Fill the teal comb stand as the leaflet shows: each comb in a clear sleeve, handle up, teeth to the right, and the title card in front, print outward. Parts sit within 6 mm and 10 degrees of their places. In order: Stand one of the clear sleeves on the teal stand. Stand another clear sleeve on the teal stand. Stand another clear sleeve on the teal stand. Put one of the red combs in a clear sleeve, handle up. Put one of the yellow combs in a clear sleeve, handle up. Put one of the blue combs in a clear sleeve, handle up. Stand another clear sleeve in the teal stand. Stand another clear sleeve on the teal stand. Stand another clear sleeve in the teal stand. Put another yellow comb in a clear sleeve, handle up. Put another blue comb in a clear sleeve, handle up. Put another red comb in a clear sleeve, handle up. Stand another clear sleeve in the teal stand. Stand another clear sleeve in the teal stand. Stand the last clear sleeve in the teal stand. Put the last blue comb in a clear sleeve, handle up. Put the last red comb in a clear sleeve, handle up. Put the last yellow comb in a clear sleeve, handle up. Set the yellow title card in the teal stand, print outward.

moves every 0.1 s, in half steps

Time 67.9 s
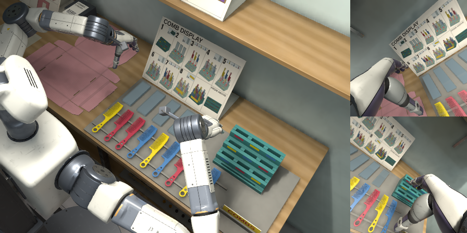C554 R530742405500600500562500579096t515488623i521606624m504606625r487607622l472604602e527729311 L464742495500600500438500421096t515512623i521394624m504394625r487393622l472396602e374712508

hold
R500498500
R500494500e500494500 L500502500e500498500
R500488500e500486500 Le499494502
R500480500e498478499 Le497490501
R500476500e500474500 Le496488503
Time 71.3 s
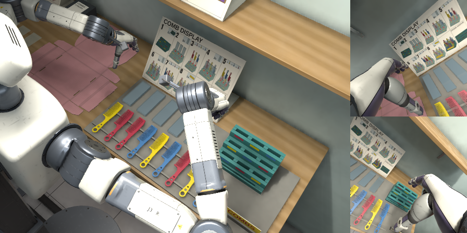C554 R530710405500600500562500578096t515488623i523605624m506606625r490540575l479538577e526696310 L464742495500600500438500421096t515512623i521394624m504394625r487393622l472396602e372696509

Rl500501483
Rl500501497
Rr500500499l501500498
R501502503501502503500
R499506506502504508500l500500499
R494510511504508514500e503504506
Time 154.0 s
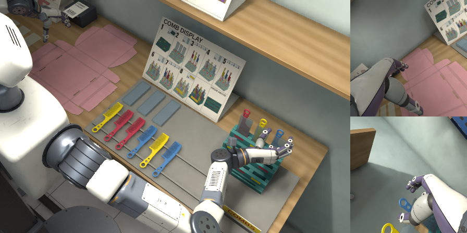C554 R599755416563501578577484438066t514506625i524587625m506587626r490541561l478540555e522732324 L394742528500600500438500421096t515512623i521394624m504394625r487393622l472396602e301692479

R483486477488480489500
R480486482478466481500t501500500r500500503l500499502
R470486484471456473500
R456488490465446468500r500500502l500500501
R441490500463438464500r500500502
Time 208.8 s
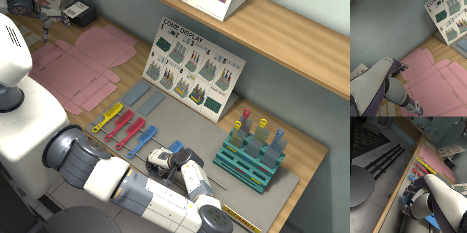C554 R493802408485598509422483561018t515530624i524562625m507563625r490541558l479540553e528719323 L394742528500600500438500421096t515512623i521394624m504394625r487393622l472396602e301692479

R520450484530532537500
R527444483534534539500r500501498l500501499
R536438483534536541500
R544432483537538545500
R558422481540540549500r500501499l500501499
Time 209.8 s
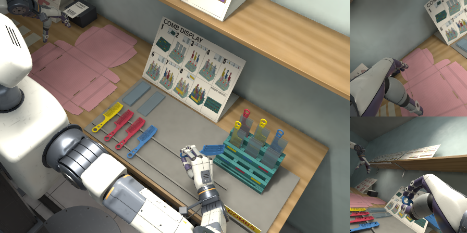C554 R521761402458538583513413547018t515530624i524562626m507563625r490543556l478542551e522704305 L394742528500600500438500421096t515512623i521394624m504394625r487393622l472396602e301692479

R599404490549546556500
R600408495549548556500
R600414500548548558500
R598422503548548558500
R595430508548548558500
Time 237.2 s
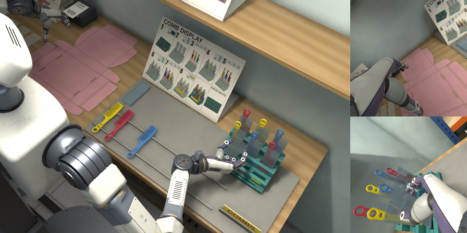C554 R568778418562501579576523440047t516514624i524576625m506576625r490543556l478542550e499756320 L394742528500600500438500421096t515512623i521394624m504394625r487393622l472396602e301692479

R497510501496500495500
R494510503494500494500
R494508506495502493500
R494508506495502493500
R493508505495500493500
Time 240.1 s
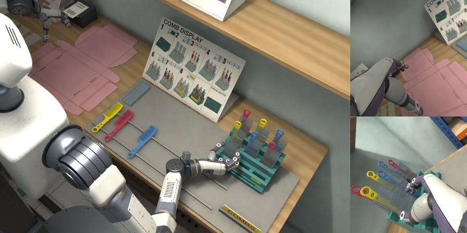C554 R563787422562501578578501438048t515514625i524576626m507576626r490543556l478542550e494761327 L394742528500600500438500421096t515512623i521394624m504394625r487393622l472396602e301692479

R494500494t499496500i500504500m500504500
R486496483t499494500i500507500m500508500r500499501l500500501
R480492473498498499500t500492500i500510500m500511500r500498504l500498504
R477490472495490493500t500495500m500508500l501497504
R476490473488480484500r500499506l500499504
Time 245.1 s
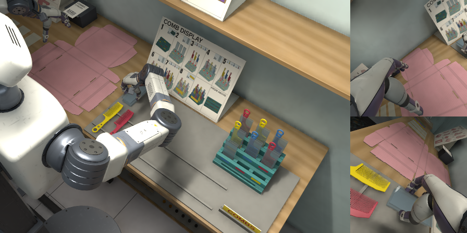C554 R466805501498600502424497565047t515514624i524576625m507576625r490540561l479540555e499735411 L394742528500600500438500421096t515512623i521394624m504394625r487393622l472396602e301692479

R507468470515536526500r500500497l500500498e568516421
R519460453520548534500
R538450430526560541500r500501498l500501498
R553444410529564547500
R571442393531566548500
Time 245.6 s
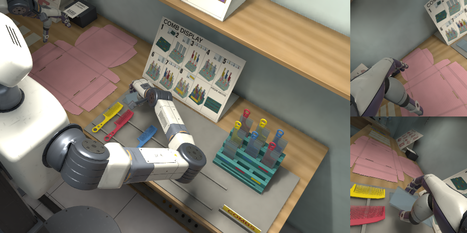C554 R473793487473592528466464587047t515514624i524576625m507576625r490541558l478541553e518740382 L394742528500600500438500421096t515512623i521394624m504394625r487393622l472396602e301692479

R583444384530564546500r499501499l500501498
R591450381530560541500
R596456381531556539500
R600460386530552537500r500501499
R604464388528552536500
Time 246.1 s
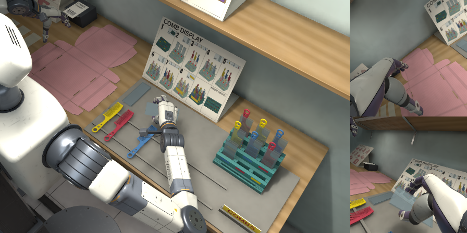C554 R496780460467570564523441577047t515514624i524576625m507576625r490542556l478542551e515747335 L394742528500600500438500421096t515512623i521394624m504394625r487393622l472396602e301692479

R607468390527550535500
R609474391527550535500
R613476393529550534500
R612480394529550534500
R614482398530550537500
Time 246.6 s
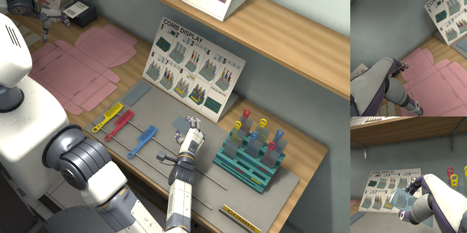C554 R522772435482544588567440544047t515514624i524576625m507576625r490542556l478542551e505741308 L394742528500600500438500421096t515512623i521394624m504394625r487393622l472396602e301692479

R617484402530550537500e473478449
R620488404533552540500e469490461
R623492407534554541500e462506473
R625496415537558545500e452530488
R625502424538560548500e448548504
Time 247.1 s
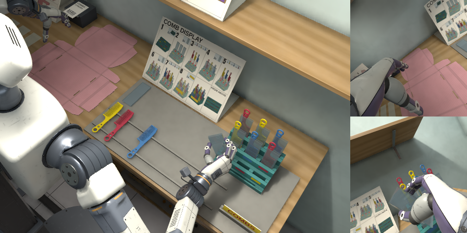C554 R552767414513515598593463493047t515514624i524576625m507576625r490542556l478542551e498739299 L394742528500600500438500421096t515512623i521394624m504394625r487393622l472396602e301692479

R618510441538562552500e448566524
R609518459538560552500e460572544
R590522481535554549500e475570559
R569526499531546544500e490558565
R547526510524538536500
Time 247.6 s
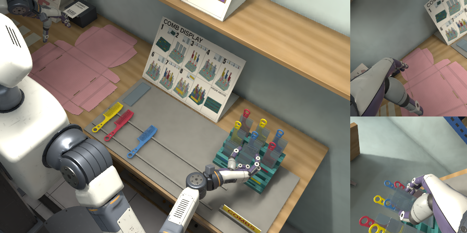C554 R576770407551499586585509449047t515514624i524576625m507576625r490542556l478542551e490754309 L394742528500600500438500421096t515512623i521394624m504394625r487393622l472396602e301692479

R531524514516530529500
R517516514510518519500
R510510510507510513500
R504506505503506506500
hold
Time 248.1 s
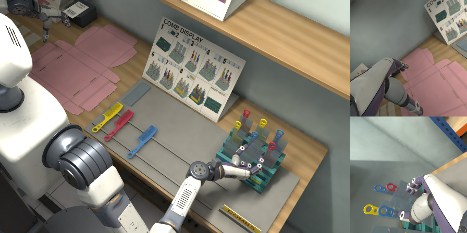C554 R580773409562500579576523440047t515514624i524576625m507576625r490542556l478542551e490760318 L394742528500600500438500421096t515512623i521394624m504394625r487393622l472396602e301692479

R500500500
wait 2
R500502500
R501508498501500498500
R501512498
R502512496501500498500
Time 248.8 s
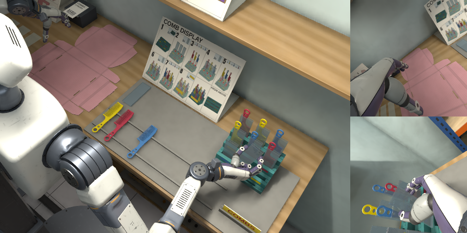C554 R580774409562500579576523440047t515514624i524576625m507576625r490542556l478542551e489760319 L394742528500600500438500421096t515512623i521394624m504394625r487393622l472396602e301692479

R504512497
R505512496
R505510496
R507508495
R507510495
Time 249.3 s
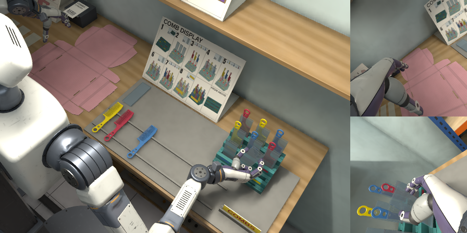C554 R581777408562499579577523440047t515514624i524576625m507576625r490542556l478542551e489761319 L394742528500600500438500421096t515512623i521394624m504394625r487393622l472396602e301692479

R507508495
R504510497497500496500
R500510500497500494500
R495512504495500493500
R493508505495500493500
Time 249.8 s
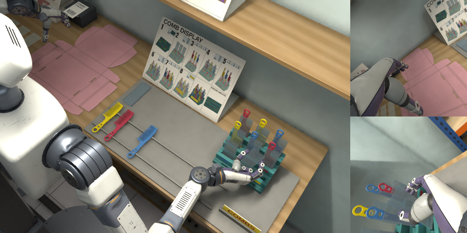C554 R582779408562499579577519440047t517514624i523576625m507575625r490542556l478542551e488762320 L394742528500600500438500421096t515512623i521394624m504394625r487393622l472396602e301692479

R493508505493500492500
R493508505493500492500
R492508507495500493500
R492508507495500493500
R492508507495500493500
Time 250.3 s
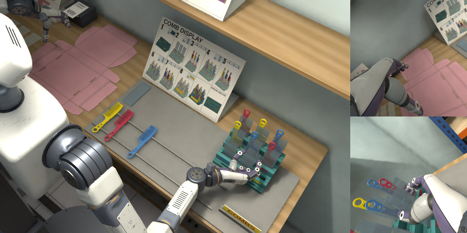C554 R580781409562499579578512439047t516514624i524576625m507575625r490542556l478542551e487763322 L394742528500600500438500421096t515512623i521394624m504394625r487393622l472396602e301692479

R493508505495500493500
R493508505495500493500
R493508505494500494500
R493508505494500494500
R494510506495500493500
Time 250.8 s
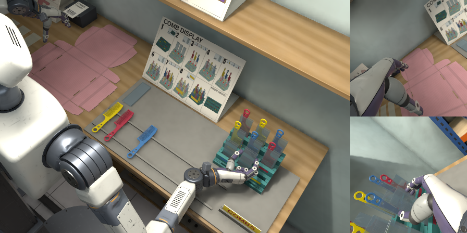C554 R578783411562499579579504438046t516514624i524576625m507575625r490542556l478542551e486764323 L394742528500600500438500421096t515512623i521394624m504394625r487393622l472396602e301692479

R494512506495500493500
R495512504
R497512501
R500512500
R500512500
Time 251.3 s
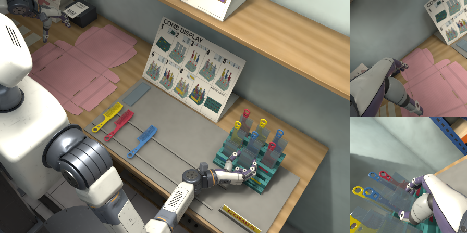C554 R577786412562499579579500438046t516514624i524576625m507576625r490542556l478542551e486765325 L394742528500600500438500421096t515512623i521394624m504394625r487393622l472396602e301692479

R500508500
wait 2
R500502500t500509499i500495499m500496499r500501500
R501504498t500502500i500499500m500499500r500501500
R499504497t500499500i500502500m500501500r500499500
R495502493t500497500i500504500m500504500r500499500
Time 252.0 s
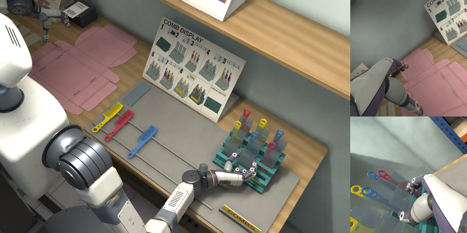C554 R577787411562499579579500438049t516513624i524576625m507576625r490542556l478542551e486765325 L394742528500600500438500421096t515512623i521394624m504394625r487393622l472396602e301692479

R486496483t499494500i500508500m500508500r500499501l500500501
R480490473498498499500t499490500i500511500m500512500r500499504l500499504
R477486472493492492500t499494500i500508500m499508500l500499503
R474484477486482483500t500498500r500499507l501498505
R460480485479470472500t500501500l500499503
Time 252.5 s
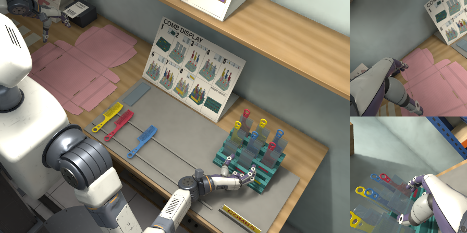C554 R572785406557500582582494443069t515504624i524588625m506588625r490540561l478540555e484762317 L394742528500600500438500421096t515512623i521394624m504394625r487393622l472396602e301692479

R444474495471460466500r500500504l500500503e535438430
R419472515465450460500r500500502l500500502
R399472539460444456500
R387480562462444457500r500500501
R386484577464446458500l501500501
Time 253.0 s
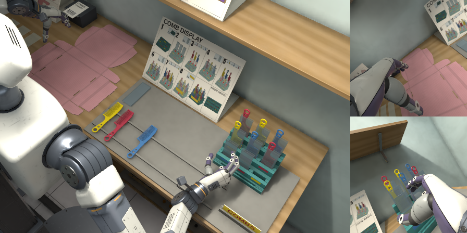C554 R551779412523513596588454486068t515505624i524588625m506588625r490540566l478540558e493748304 L394742527500600500438500421096t515512623i521394624m504394625r487393622l472396602e301692479

R385490590465450460500
R389492597467452464500e537490520
R389496599469454465500e535500532
R392498603471454466500l500499501
R395502607470454468500
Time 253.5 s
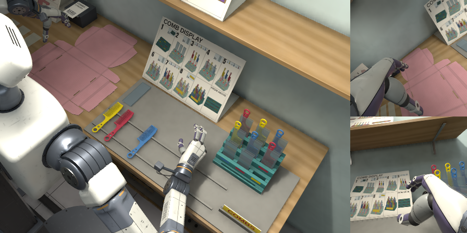C554 R522779435492538592566433533068t515505624i524588625m506588625r490540566l479539559e501747309 L394742528500600500438500421096t515512623i521394624m504394625r487393622l472396602e301692479

R397504610470454468500
R398506613471454469500
R398508613471454469500
R399512616470452468500
R402514618469452465500
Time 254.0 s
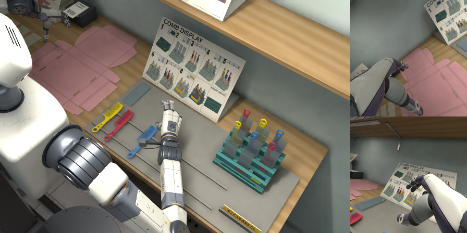C554 R496783461473564572527433569068t515505624i524588625m506588625r490540566l479539560e508753330 L394742528500600500438500421096t515512623i521394624m504394625r487393622l472396602e301692480

R405518621469448465500e561480660
R405524621467446464500e559458682
R409530617466442461500e543446694
R417534612465440456500e515442699
R430538601465440456500
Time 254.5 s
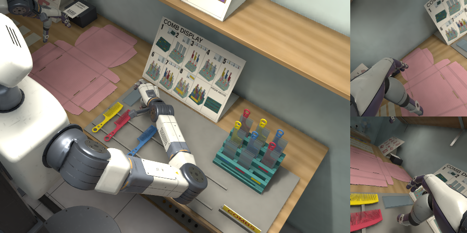C554 R474791487473588538473455585068t515505624i524588625m506588625r490540566l479539560e518745372 L394742528500600500438500421096t515512623i521394624m504394625r487393622l472396602e301692480

R441540588466440457500
R459540564469444461500
R474538543473450465500
R490532527479460472500
R497526514485470478500
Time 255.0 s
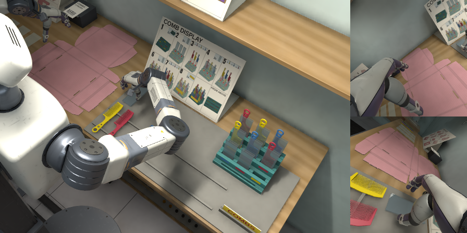C554 R466801501493600506428491569068t515505624i524588625m506588625r490540566l479539560e504736406 L394742528500600500438500421096t515512623i521394624m504394625r487393622l472396602e301692480

R502518505490482485500
R501512503494488490500
R502506501
hold
hold
hold
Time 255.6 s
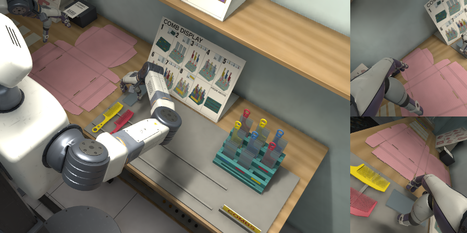C554 R466804502500600500421500562068t515505624i524588625m506588625r490540566l479539560e500734412 L394742528500600500438500421096t515512623i521394624m504394625r487393622l472396602e301692479

R500514500t500505500i500495500m500495500
R502528501
R500534500t500505500i500495500m500495500
R499526502498500499500t500504500i500495500m500495500
R500514500t500504500i500495500m500495500
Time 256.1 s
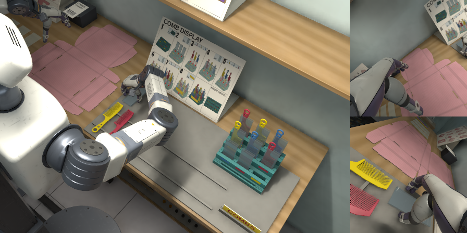C554 R466809502500600500421500562056t515511624i524582625m506582625r490540566l479539560e497736413 L394742528500600500438500421096t515512623i521394624m504394625r487393622l472396602e301692479

Rt500504500i500495500m500495500
Rt500504500i500495500m500495500
Rt500504500i500495500m500495500
Rt500499500i499500500m500498500
R500502500500500500500t500505500i499499500r500500499l500500499
Rt501511499i499496499m500497499r500500497l500500498
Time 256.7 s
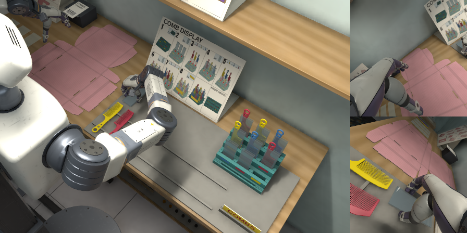C554 R466810502500600500421500562049t515513625i523577625m506577625r490540566l479539560e496737413 L394742528500600500438500421096t515512623i521394624m504394625r487393622l472396602e301692479

R500500500t501515498i500494499m500495498l501500497
R500492500t501513498r500500497l501501497
R500480500502502501500t501514498i500492499m500493499r500500497
R498472495505510507500r500500497l501501498
R500468484510522515500t500513498r500500497l500500498e552502455
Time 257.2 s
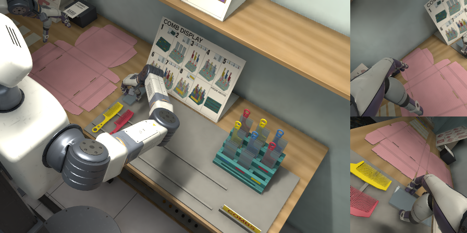C554 R466807502499600501423498563047t515515624i524577625m506577625r490540561l479540556e499736411 L394742528500600500438500421096t515512623i521394624m504394625r487393622l472396602e301692479

R506460464516536525500
R515452447521546532500r500501497l500500498
R534444425526556539500
R550438407531562544500
R566440390533562548500t501514498i499493499r499501498l500501498
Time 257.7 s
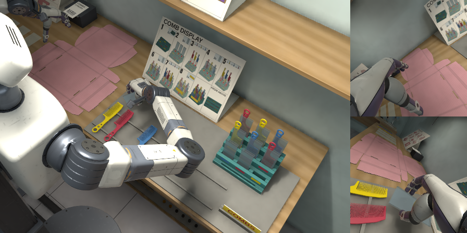C554 R471795488478594525458468585047t515515624i524576625m506577625r490541558l479540553e518740381 L394742528500600500438500421096t515512623i521394624m504394625r487393622l472396602e301692479

R577444383534560546500
R587452381532558542500
R593458382529554539500r500502499l500501499
R599464383528550536500
R604468388529548534500
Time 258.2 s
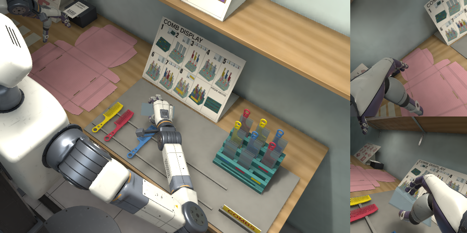C554 R491782461468573561514440579047t515515624i524576625m506577625r490543556l478542551e516746334 L394742528500600500438500421096t515512623i521394624m504394625r487393622l472396602e301692479

R607474390528546533500
R608478392528544533500
R610480393528544533500
R611482396526544532500
R615484396526544532500e495448445
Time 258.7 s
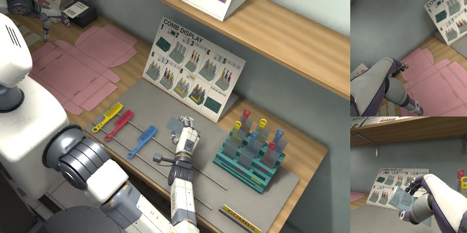C554 R517774436478548585557436551047t515515624i524576625m506577625r490543556l478542551e512735309 L394742528500600500438500421096t515512623i521394624m504394625r487393622l472396602e301692479

R616486399529542531500e500452459
R619490403528542533500e498462470
R619492405528544533500e495472475
R622494409528546536500e494482481
R624496413530546537500
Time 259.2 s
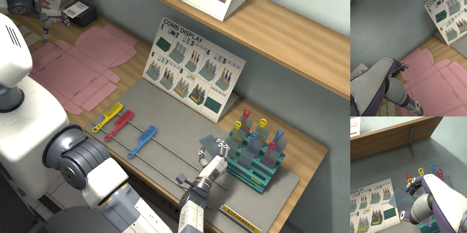C554 R546770413500523597585449512047t515515624i524576625m506577625r490543556l478542551e512725301 L394742528500600500438500421096t515512623i521394624m504394625r487393622l472396602e301692479

R629498417532548542500
R632502424533550545500
R630506436535554549500
R624512451536556551500
R606514473534552550500t502514498e491548525
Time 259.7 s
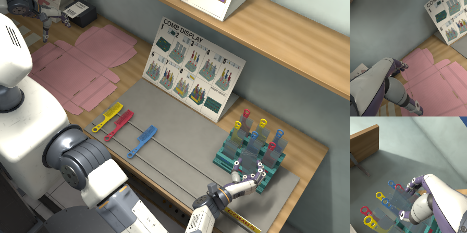C554 R578769397535502594593487465047t515515624i524576625m506577625r490543556l478542551e509729301 L394742528500600500438500421096t515512623i521394624m504394625r487393622l472396602e301692479

R585518494528546545500
R560518507521536536500
R540516515516528529500
R523510512510518519500
R512506511507512513500
